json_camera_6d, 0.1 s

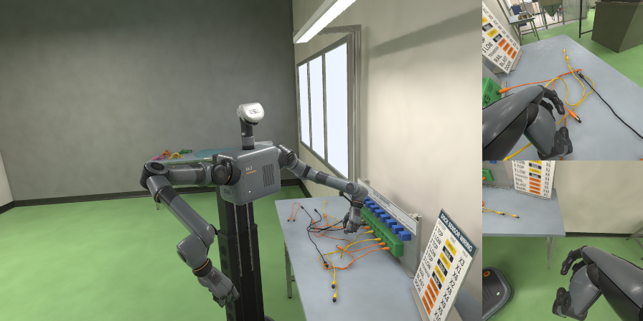R -63 456 1005, -1 81 59, 83 34 -44, 12, tips 18 26 107, 26 66 109, 6 44 75, -13 40 67. L 554 373 1606, -31 84 45, 4 -46 89, 12, tips 17 -27 108, 26 -67 109, 6 -43 75, -13 -40 66. Base. Camera 849, -9 -97 -22
{"right": {"position": [-0.063, 0.456, 1.005], "rotation": [0.556, -0.486, 0.675, 0.831, 0.338, -0.441], "gripper": 0.012, "thumb": [0.018, 0.026, 0.107], "index": [0.026, 0.066, 0.109], "middle": [0.006, 0.044, 0.075], "ring": [-0.013, 0.040, 0.067]}, "left": {"position": [0.554, 0.373, 1.606], "rotation": [-0.950, -0.292, -0.109, 0.041, -0.462, 0.886], "gripper": 0.012, "thumb": [0.017, -0.027, 0.108], "index": [0.026, -0.067, 0.109], "middle": [0.006, -0.043, 0.075], "ring": [-0.013, -0.040, 0.066]}, "base": [0.000, 0.000, 0.000]}

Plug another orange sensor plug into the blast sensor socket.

{"right": {"position": [-0.063, 0.456, 1.005], "rotation": [0.556, -0.487, 0.674, 0.831, 0.338, -0.441], "gripper": 0.013, "thumb": [0.018, 0.026, 0.107], "index": [0.026, 0.067, 0.109], "middle": [0.006, 0.044, 0.074], "ring": [-0.013, 0.040, 0.068]}, "left": {"position": [0.551, 0.382, 1.584], "rotation": [-0.926, -0.352, 0.137, 0.299, -0.459, 0.837], "gripper": 0.012, "thumb": [0.017, -0.027, 0.108], "index": [0.026, -0.067, 0.109], "middle": [0.006, -0.043, 0.075], "ring": [-0.013, -0.040, 0.066]}, "base": [0.000, 0.000, 0.000]}
